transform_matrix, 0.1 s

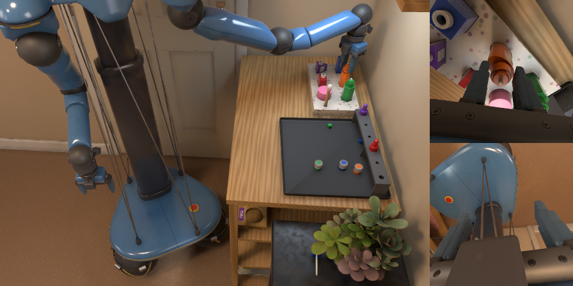R 148 -225 727, -14 2 -99, -35 -94 3, 94. L 160 848 945, -1 0 -100, 99 10 -1, 36. Base. Camera 1098 -107 1821, -65 25 -72, 40 91 -5
right matrix: 0.928 -0.347 -0.138 0.148 -0.348 -0.937 0.021 -0.225 -0.136 0.029 -0.990 0.727; gripper: 0.094
left matrix: -0.101 0.995 -0.005 0.160 0.995 0.101 -0.002 0.848 -0.001 -0.005 -1.000 0.945; gripper: 0.036
base: 0.000 0.000 0.000

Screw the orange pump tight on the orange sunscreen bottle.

left matrix: -0.210 0.978 -0.005 0.160 0.978 0.210 -0.002 0.848 -0.001 -0.005 -1.000 0.944
